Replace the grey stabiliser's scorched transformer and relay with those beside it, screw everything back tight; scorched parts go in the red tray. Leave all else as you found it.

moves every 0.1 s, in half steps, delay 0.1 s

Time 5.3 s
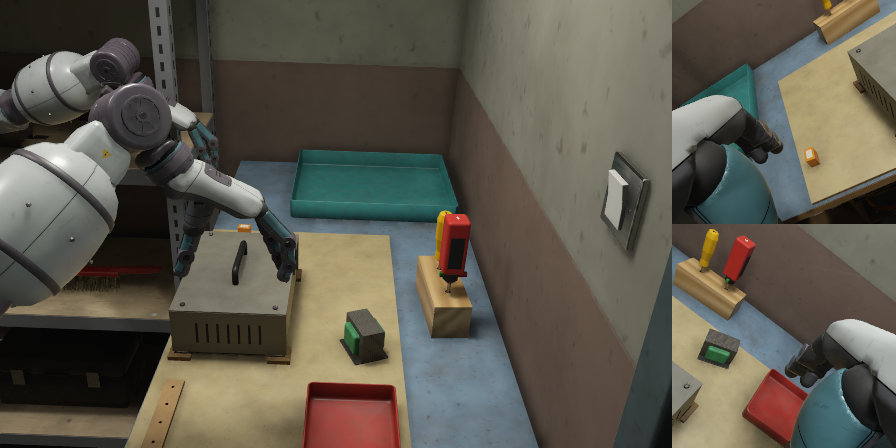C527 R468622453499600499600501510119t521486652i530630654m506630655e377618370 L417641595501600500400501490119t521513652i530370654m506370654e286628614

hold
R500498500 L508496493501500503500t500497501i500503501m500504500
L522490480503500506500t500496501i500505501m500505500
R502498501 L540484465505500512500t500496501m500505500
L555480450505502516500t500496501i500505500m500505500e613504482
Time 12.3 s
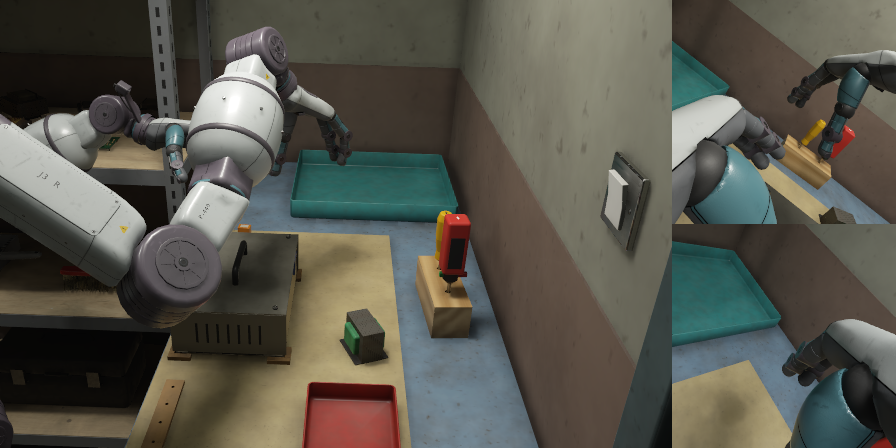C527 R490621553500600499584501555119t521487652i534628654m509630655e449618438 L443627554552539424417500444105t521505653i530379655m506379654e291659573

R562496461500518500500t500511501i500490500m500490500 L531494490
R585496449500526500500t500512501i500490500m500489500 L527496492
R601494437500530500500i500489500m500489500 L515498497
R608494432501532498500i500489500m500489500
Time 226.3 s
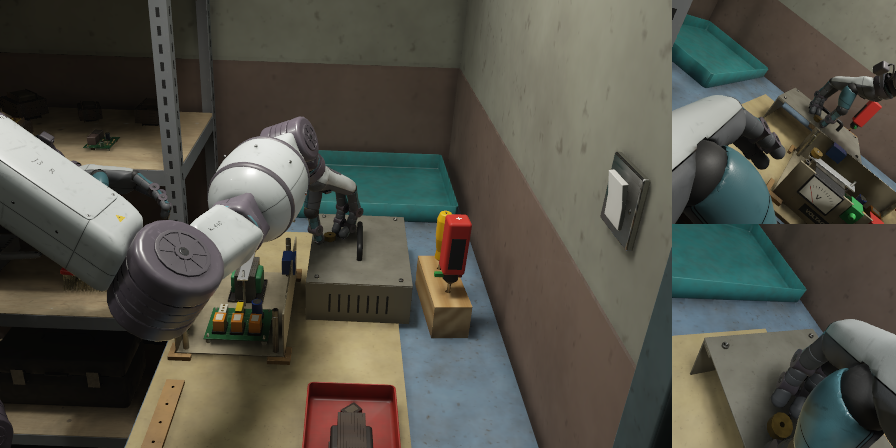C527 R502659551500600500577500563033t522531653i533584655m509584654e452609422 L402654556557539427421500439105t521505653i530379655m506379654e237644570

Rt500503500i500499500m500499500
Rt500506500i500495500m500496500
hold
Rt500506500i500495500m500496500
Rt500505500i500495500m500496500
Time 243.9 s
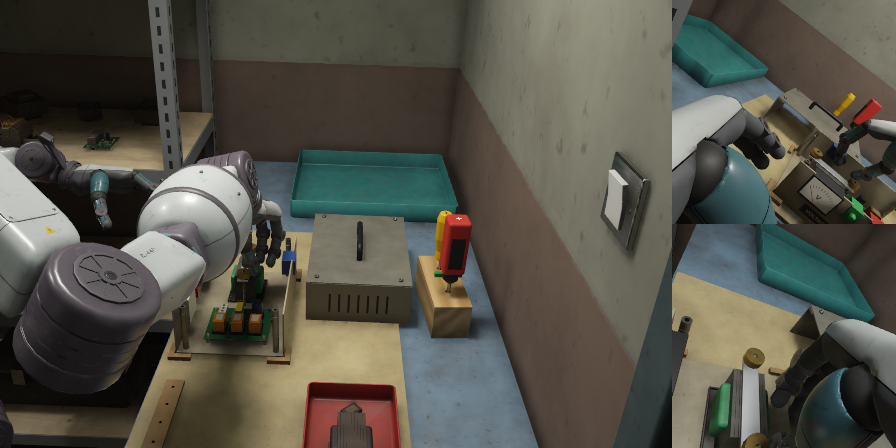C527 R468661522500600500543499590023t518540651i533584655m509583655e442597385 L402654556557539427421500439105t521505653i530379655m506379654e237644570

R470504500t506488502e499498497
R471504507t509488503
R474506513t512491503
R479508521t514495502
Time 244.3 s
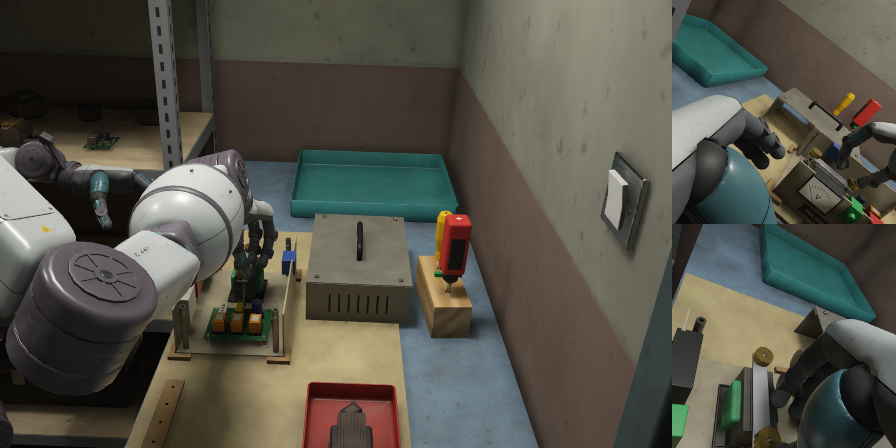C527 R465661521501600500543500590031t514532652i533584655m509583655e442596384 L402654556556539427421500439105t521505653i530379655m506379654e237644570

R487510527t516500501
R497510530t518504501
R506512531t519510500
R516512525t518515499
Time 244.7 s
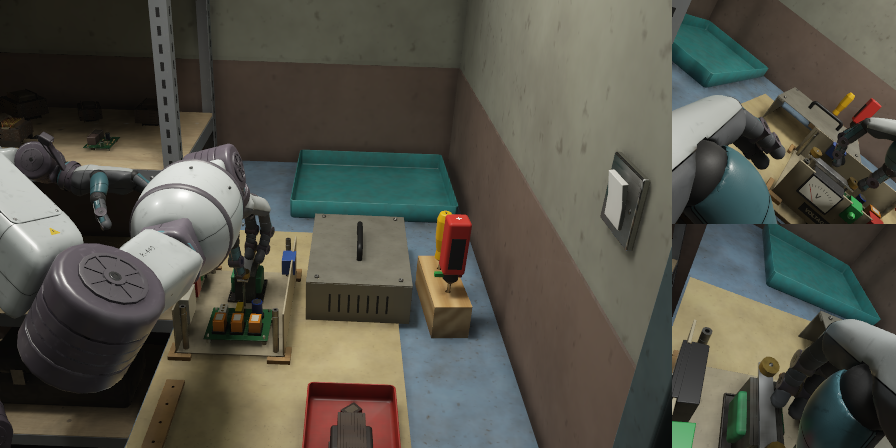C527 R463660525501600499543501590045t515518654i533584655m509583655e443598388 L402654555556539427421500439105t521505653i530379655m506379654e237644570

R525514514t514519498
R519514511t511525497
R509510509t502516498i500499500m500499500
R501502507505500498500t495519498i500497499m500497499
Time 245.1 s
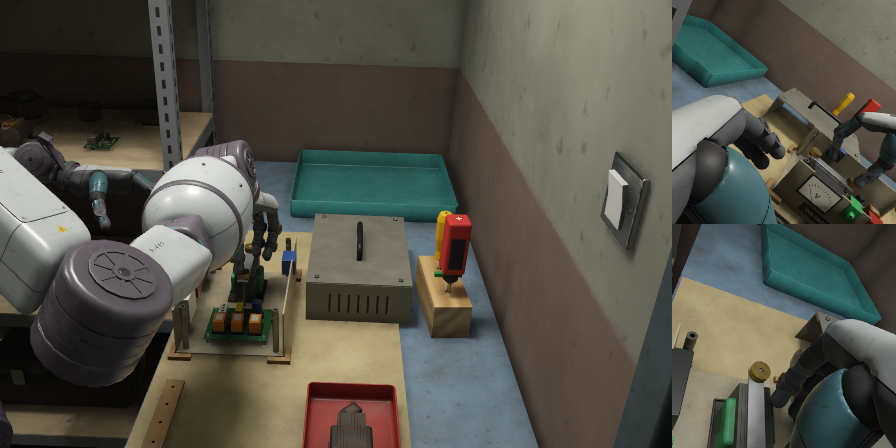C527 R466660527499600497543503590051t528512655i533584655m509583655e445599391 L402654555557539427421500439105t521505653i530379655m506379654e237644570

R497494501506498497500t494523497i500495499m499495498
R489492478506490497500t495527496i499493498m499493497
R482494458505482498500m500495498
R482496458503482499500
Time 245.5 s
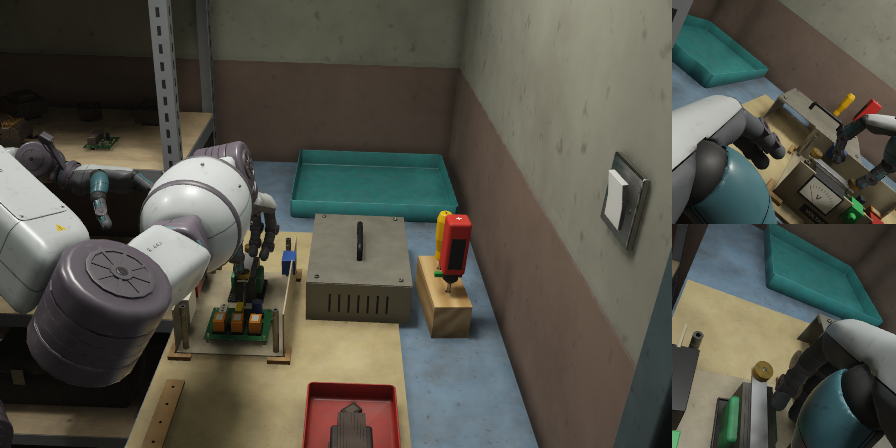C527 R465660526499600499541502591044t526516654i533580654m509579653e444597387 L402654556557539427421500439105t521505653i530379655m506379654e237644570

R485502469500488500500t498498502i501508502m501509503
R493502484500494500500t498494502m500509503
Rt499494502
hold
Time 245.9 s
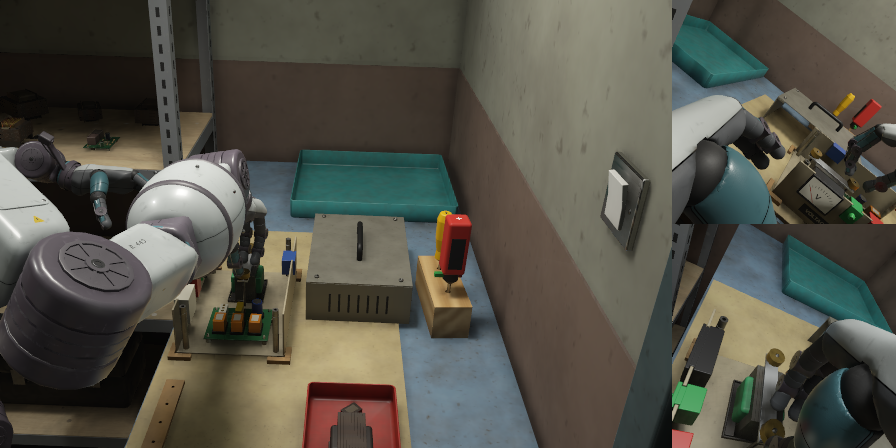C527 R462659518500600500531500595029t522533653i533582654m509582654e442591380 L402654556557539427421500439105t521505653i530379655m506379654e237644570

hold
R501502498506504506500
R502506496515510510500
R503512495517510511500
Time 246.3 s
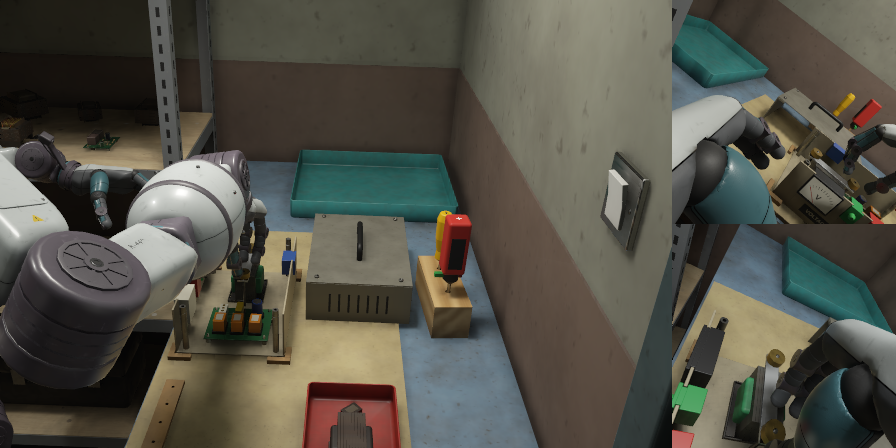C527 R462659518500600501531499595033t521531653i534584655m509584655e442591379 L402654556557539427421500439105t521505653i530379655m506379654e237644570

R500516496514508512500
R501516498508502507500
R500518500504496502500t500503500i500498500m500498500
R502512501t500506500i500495500m500495500
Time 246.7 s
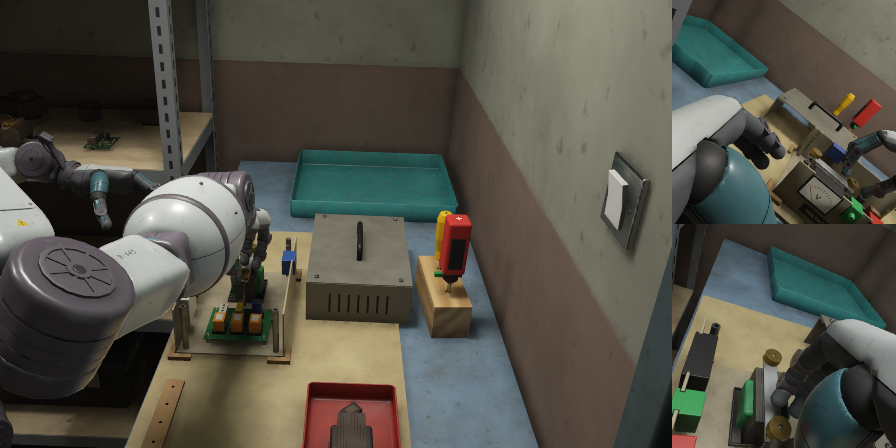C527 R462661518492599511537493592033t521531653i534584655m509584655e439591376 L402654556557539427421500439105t521505653i530379655m506379654e237644570

Ri500494500m500495500
Rt500505500i500494500m500495500
Rt500499500i500494500m500495500
Ri500494500m500495500
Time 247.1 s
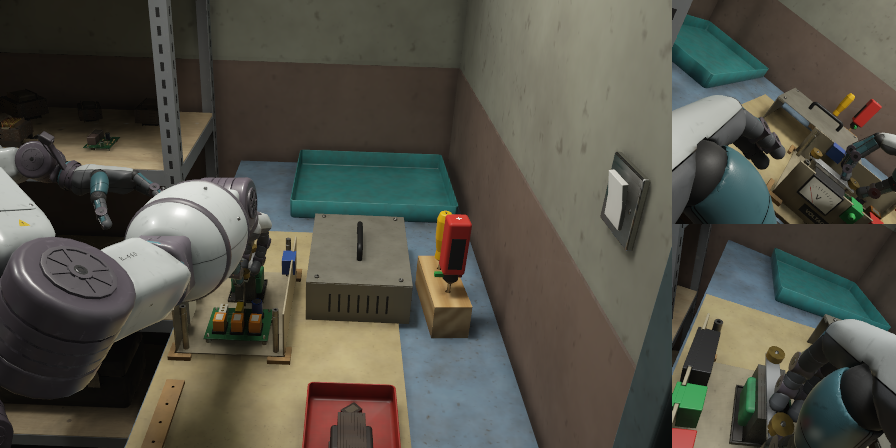C527 R462663518491599512535492593024t522535653i534579655m509580655e439591376 L402654556557539427421500439105t521505653i530379655m506379654e237644570

Ri500494500m500495500
Ri500499500m500495500
Rm500495500
Rt500502499i500498499m500499499
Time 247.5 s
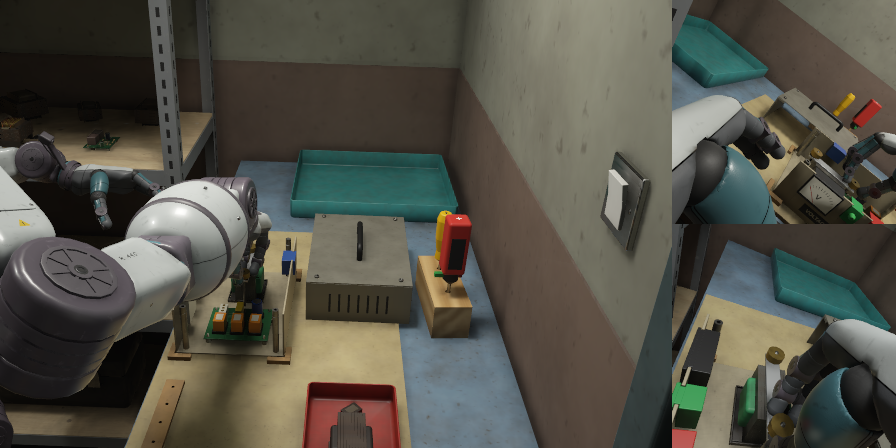C527 R462663518491599512536492593019t521534653i534574655m509573655e439591376 L402654556557539427421500439105t521505653i530379655m506379654e237644570

Rt501515496i499491497m500494496
Rt502527492i498485495m499488494
R498500499500504500500t503530490i497483494m499486493
R496500498500526500500t503527492i497485495m499488495
R496500498500548500500t503528490i496484494m499487494
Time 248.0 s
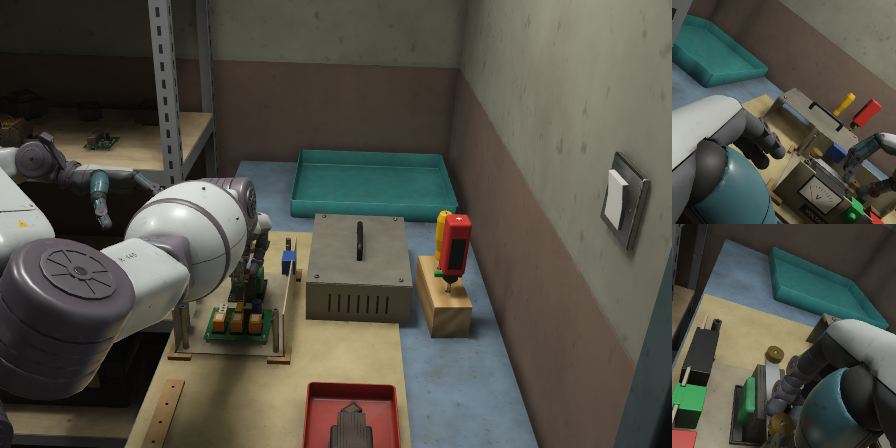C527 R462663518492599512539492592014t521537653i535572655m509572654e439591376 L402654556557539427421500439105t521505653i530379655m506379654e237644570

R496502498500560500500t504528490
R497502501500562500500t506531488i496483493m498484492e474558513
R500500500498562499500t508534487i496481492m498482491
R500500500498564499500t510535486m499481490
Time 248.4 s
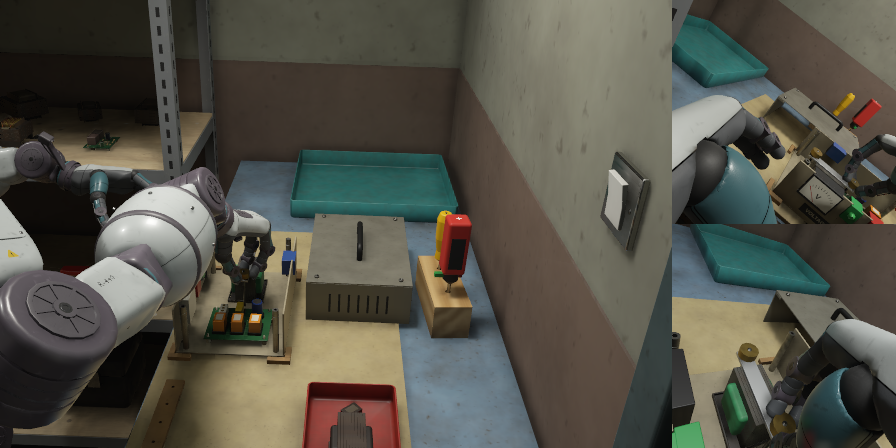C527 R461663518496599515570492571012t518539652i534571654m509572654e434600376 L402654556557539427421500439105t521505653i530379655m506379654e237644570

R500500500498564499500
R500500500498562499500
R500500500498562499500e478578565
R500500500498564499500t513535486m496481490
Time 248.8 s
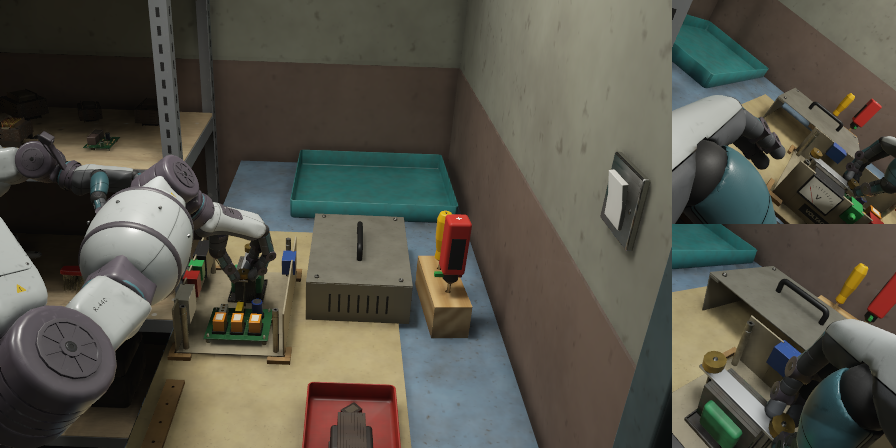C527 R462663518503599514594493533011t516540652i535569654m511572654e428616385 L402654556557539427421500439105t521505653i530379655m506379654e237644570

R499502502498564499500
R499502502498564499500t515535486e480568587
R500502500498564499500
R502500501498560499500
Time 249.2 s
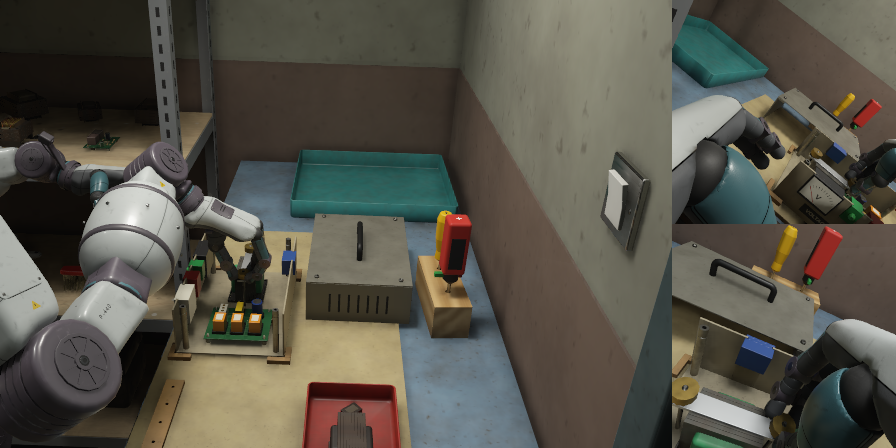C527 R461663518509599512599493486010t515540652i535569654m510572654e423632401 L402654556557539427421500439105t521505653i530379655m506379654e237644570

R501500503498544499500t517535486i495482492e446570582
R501500503498526499500e405586578
R502500501498520499500t520536485m498480489e370594586
R501502498498520499500e379576584
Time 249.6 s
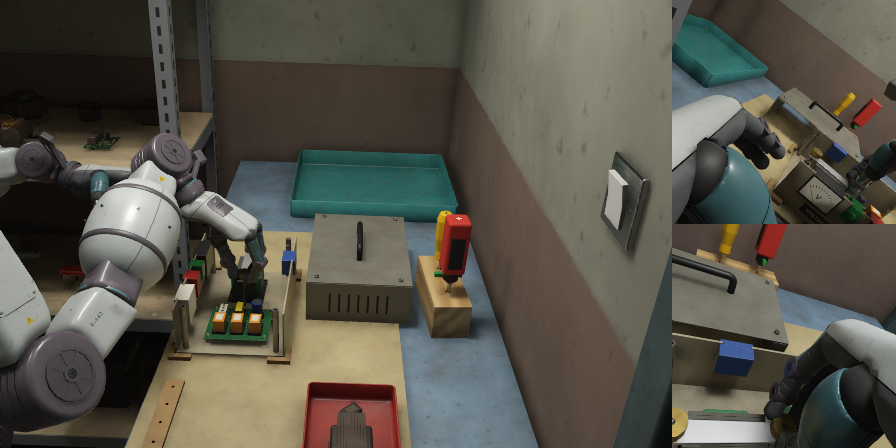C527 R462663518512599508589493455010t514540652i536567653m510573655e411647418 L402654556556539427421500439105t521505653i530379655m506379654e237644570

R499502497498520499500e410548572
R501502498498522499500t521536485m496478488e415538579
R501502498499526497500e409534591
R501502498499526497500t523536485e421524585
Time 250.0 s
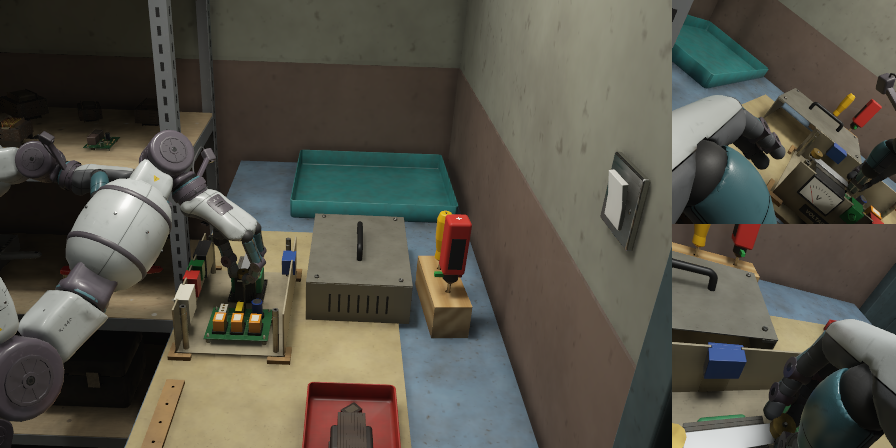C527 R461663518513599506581493442010t514540652i536567654m510572654e389660435 L402654556557539427421500439105t521505653i530379655m506379654e237644570

R501502498498522499500i493483492m499481490e444514569
R502502496498514499500
hold
R503502499501504498500
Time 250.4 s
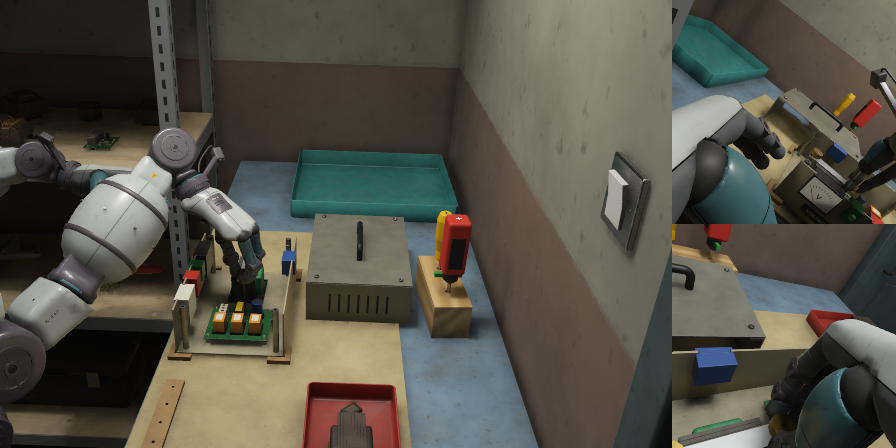C527 R461663518513599503574492433012t519539652i534570655m510571653e376663449 L402654556557539427421500439105t521505653i530379655m506379654e237644570

hold
R503502499t518538483i496478490m497483491
R502500501500500500500
Rm497486493
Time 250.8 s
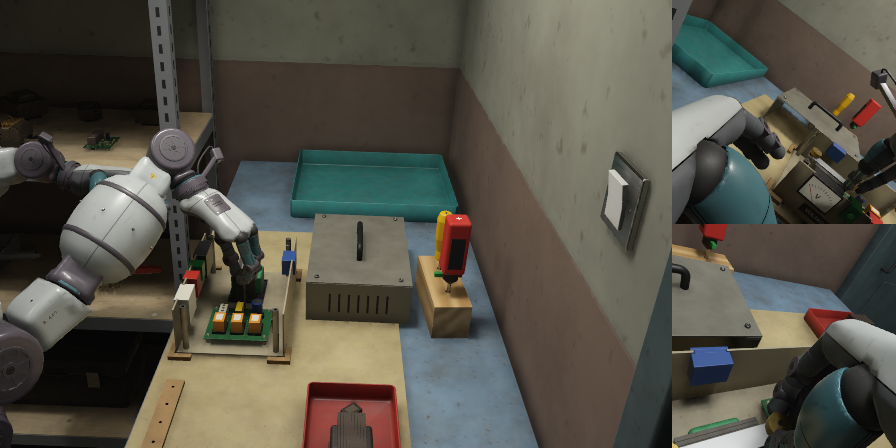C527 R461663517514599504573493432012t522538653i533573655m510568653e376663449 L402654556557539427421500439105t521505653i530379655m506379654e237644570

Ri493473488m500500501
R507500504t513537484i492471487m501506505
Rt512532487i493474488m501506504
R507500504500492500500t506516496i499487496m500502501
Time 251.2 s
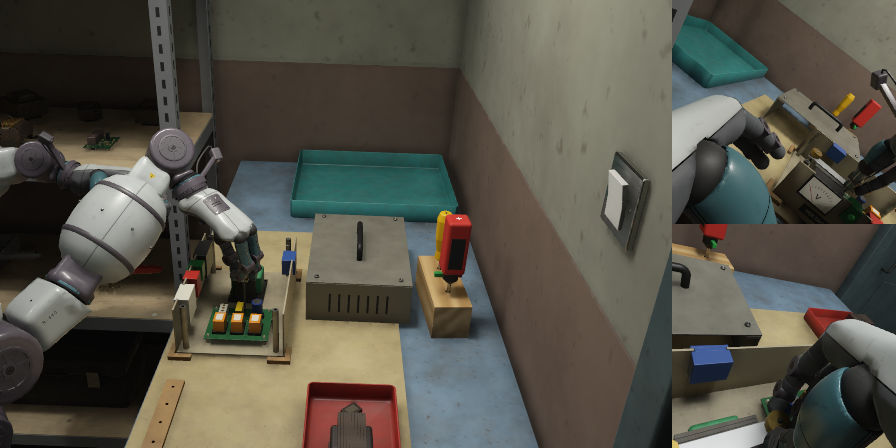C527 R460663517513599504573493433006t524540652i534575656m508557648e375663449 L402654556557539427421500439105t521505653i530379655m506379654e237644570

R510502503501480498500t500501500i503499500m500498499
R510502503501478498500t500500499m500499499
R509502505501482498500t500501500i502500500m500501500
R506500506500488500500t501501499
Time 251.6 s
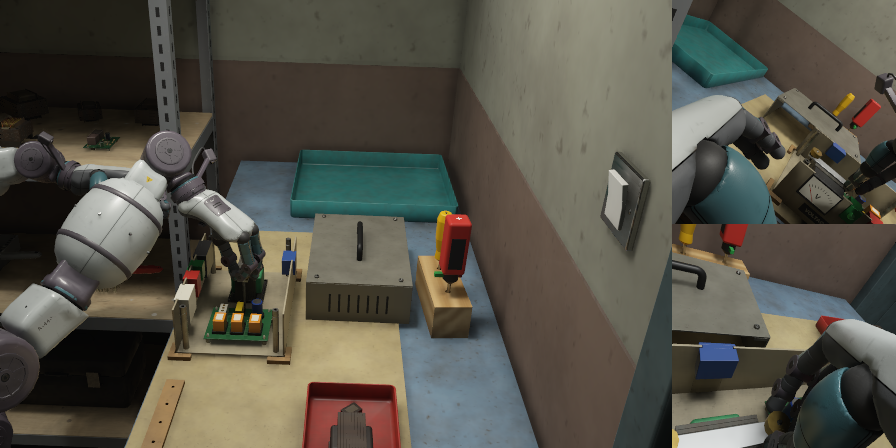C527 R461663517513599505580492440008t523537653i535575656m508555646e376663445 L402654556557539427421500439105t521505653i530379655m506379654e237644570

Rt501501499i500502499m500504501
R506498506t500498499i500506499m500511503
R506496506t499494500i499509499m500524507
R503494506501490498500t499491501i499509500m500530509
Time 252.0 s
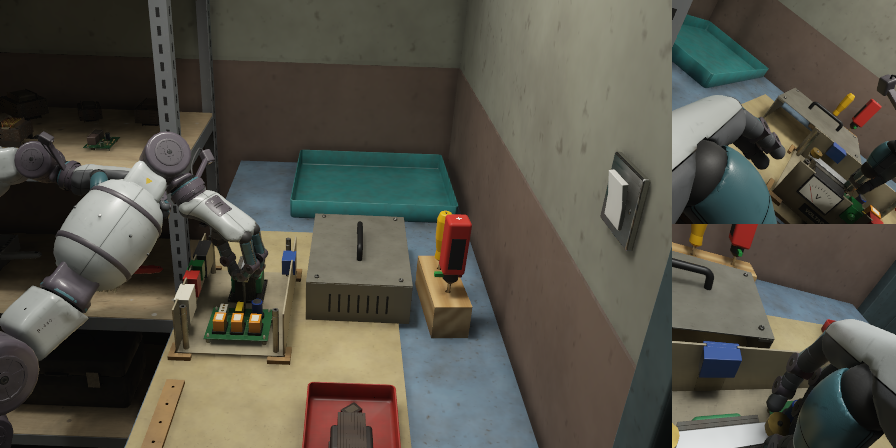C527 R461663517513599505583492444014t523534652i536579655m507558645e376663443 L402654556557539427421500439105t521505653i530379655m506379654e237644570

R503496506500478500500t498494501i498505500m501537510
R504498502500466500500t499499501m502521505
R503494499500458500500t499503500i499500500m501502501e518490430
R498496499503452499500m501492500
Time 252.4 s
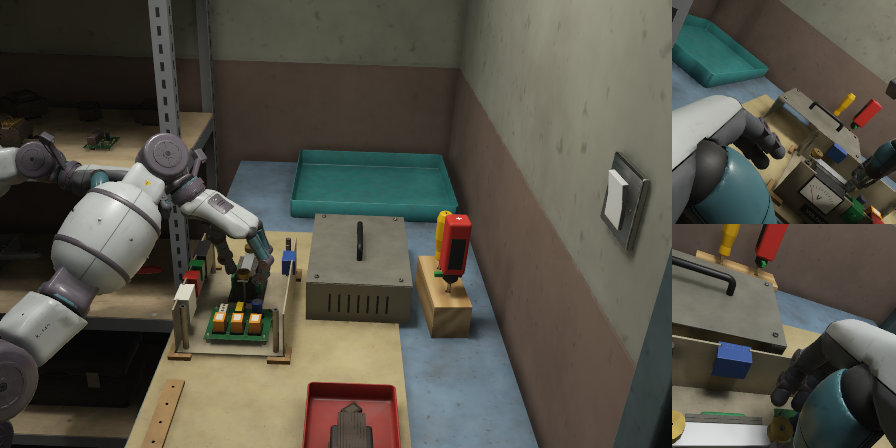C527 R462662518512599507591492460041t522528653i534585655m509594655e378662438 L402654556557539427421500439105t521505653i530379655m506379654e237644570

R498496499503450499500m500492499
R500500500502448501500t500501500
R502498501502448501500e532474417
R500498500502450501500
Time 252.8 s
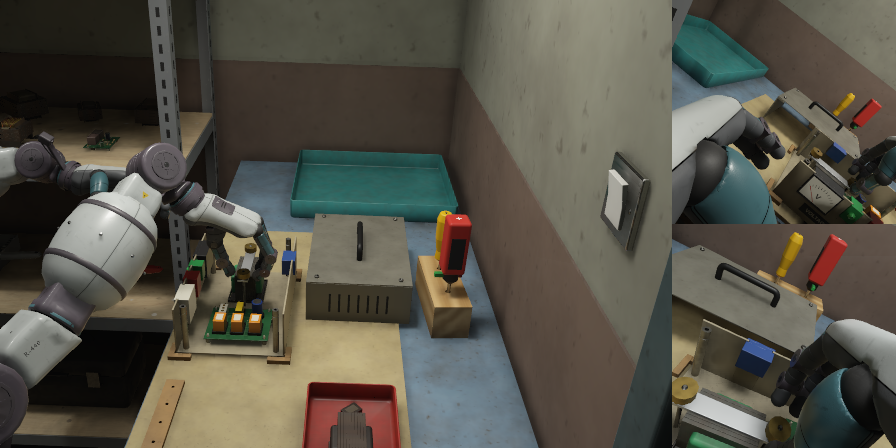C527 R462661518509599511599492491034t521531653i534585655m509585654e382659421 L402654556557539427421500439105t521505653i530379655m506379654e237644570

R501498498503454499500
R500496500503464499500
R499498502502476501500
R499498502502486501500
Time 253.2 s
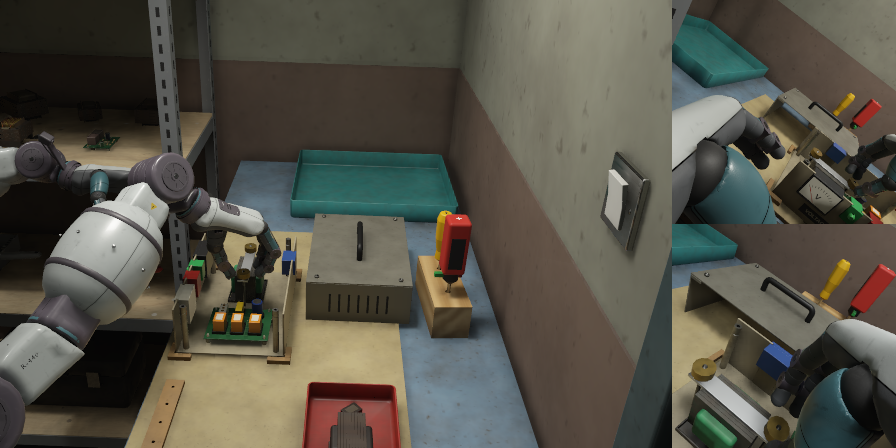C527 R462661518505599513597492523034t521531653i534585655m509585654e389653407 L402654556557539427421500439105t521505653i530379655m506379654e237644570

hold
hold
R497508501
R497516501t500501500i500497500m500499500
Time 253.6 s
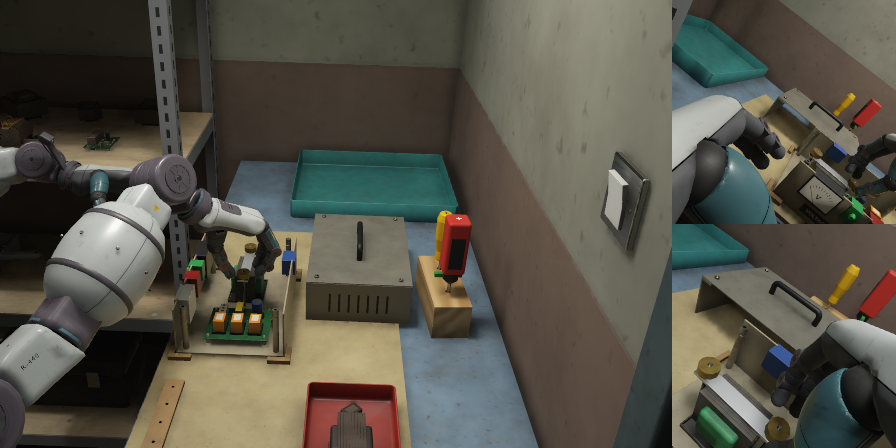C527 R462661518504599514595492529034t521531653i534585655m509585654e390652404 L402654556557539427421500439105t521505653i530379655m506379654e237644570

Rt500504500i500494500m500495500
R499504502i500494500
Rt500504500i500494500m500495500
Rt500504500i500494500m500495500
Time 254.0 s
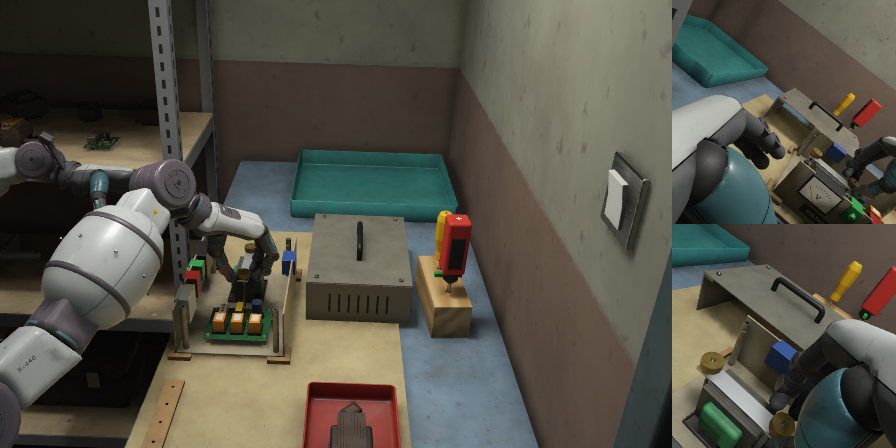C527 R461663518504599514595492529027t522534653i534580655m509581654e389652404 L402654556557539427421500439105t521505653i530379655m506379654e237644570

Rt500504500i500494500m500495500
Rt500504500i500494500m500495500
Rt500499500i500494500m500495500
Ri500499499m500495500
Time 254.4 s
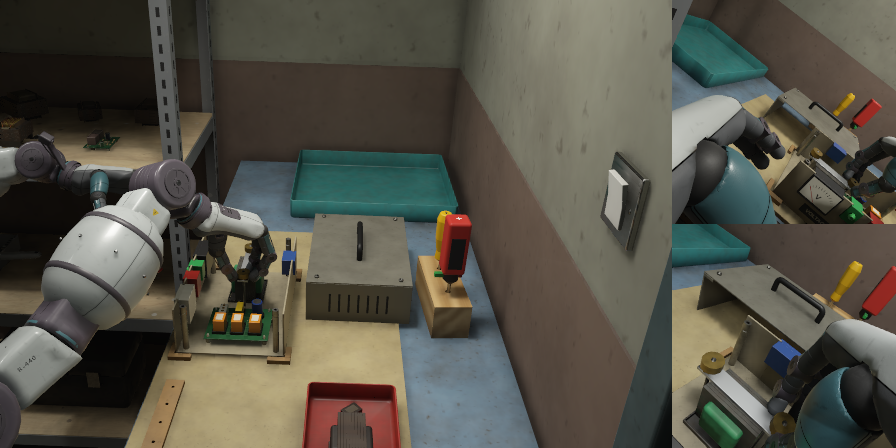C527 R461663518504599514595492529017t522537653i534574655m509575655e389652404 L402654556557539427421500439105t521505653i530379655m506379654e237644570

Rt500508498i499495498m500497499
Rt502524493i498489496m499492496
Rt504536486i497483493m499487492
R500500500500504500500t503528490i497486495m499489494
